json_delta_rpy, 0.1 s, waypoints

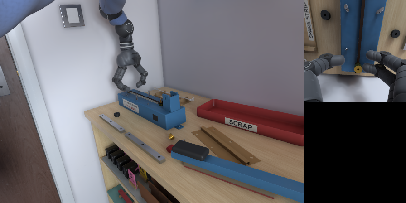R 732 197 81, 0 1 -100, -100 5 0, 41, tips 0 -34 159, 15 32 160, -15 28 159. Camera 262 -570 339, 56 75 -35, 77 -63 -10

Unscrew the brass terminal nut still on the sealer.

{"arm": {"position": {"x": 1.0, "y": 21.1, "z": -1.2}, "rotation": {"roll": -0.3, "pitch": 0.2, "yaw": -0.2}, "grip": 0.28, "thumb": {"thumb_x": 0.0, "thumb_y": -0.6, "thumb_z": -0.8}, "index": {"index_x": 0.0, "index_y": 0.2, "index_z": 0.1}, "middle": {"middle_x": 0.0, "middle_y": 4.6, "middle_z": 1.7}}}
